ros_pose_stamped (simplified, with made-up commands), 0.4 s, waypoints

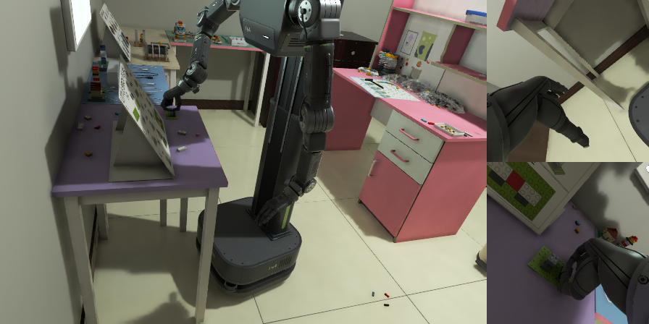R 311 -304 772, 5 -2 -100, 96 -29 6, 6, tips 14 25 90, 15 49 91, 5 38 53, -8 36 47, -18 35 43. L 115 246 539, 22 9 -97, -97 8 -21, 81, tips 13 10 103, 18 -89 104, 3 -90 105, -11 -90 102, -24 -88 86. Base. Camera 781 972 1361, -49 -70 -51, -85 50 13
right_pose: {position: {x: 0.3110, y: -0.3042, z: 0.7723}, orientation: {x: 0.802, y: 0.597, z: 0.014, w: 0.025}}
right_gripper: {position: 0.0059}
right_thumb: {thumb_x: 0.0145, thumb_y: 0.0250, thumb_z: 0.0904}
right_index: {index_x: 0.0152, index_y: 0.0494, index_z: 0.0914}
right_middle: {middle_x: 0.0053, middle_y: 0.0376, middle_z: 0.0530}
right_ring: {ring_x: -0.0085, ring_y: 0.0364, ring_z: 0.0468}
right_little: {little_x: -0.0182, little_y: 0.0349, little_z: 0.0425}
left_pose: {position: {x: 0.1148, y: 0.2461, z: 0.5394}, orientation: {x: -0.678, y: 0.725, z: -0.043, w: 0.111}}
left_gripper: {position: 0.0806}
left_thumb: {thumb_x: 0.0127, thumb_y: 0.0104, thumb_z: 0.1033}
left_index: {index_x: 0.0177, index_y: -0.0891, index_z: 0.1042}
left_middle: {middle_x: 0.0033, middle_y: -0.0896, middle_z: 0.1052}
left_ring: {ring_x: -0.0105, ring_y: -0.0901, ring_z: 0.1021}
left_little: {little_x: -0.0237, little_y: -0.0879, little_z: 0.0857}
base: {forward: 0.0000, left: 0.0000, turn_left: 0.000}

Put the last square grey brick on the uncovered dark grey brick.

right_pose: {position: {x: 0.3113, y: -0.3047, z: 0.7729}, orientation: {x: 0.802, y: 0.597, z: 0.014, w: 0.026}}
right_gripper: {position: 0.0097}
right_thumb: {thumb_x: 0.0145, thumb_y: 0.0219, thumb_z: 0.0904}
right_index: {index_x: 0.0150, index_y: 0.0522, index_z: 0.0917}
right_middle: {middle_x: 0.0053, middle_y: 0.0377, middle_z: 0.0529}
right_ring: {ring_x: -0.0087, ring_y: 0.0358, ring_z: 0.0464}
right_little: {little_x: -0.0177, little_y: 0.0341, little_z: 0.0432}
left_pose: {position: {x: 0.1150, y: 0.2460, z: 0.5395}, orientation: {x: -0.678, y: 0.726, z: -0.043, w: 0.111}}
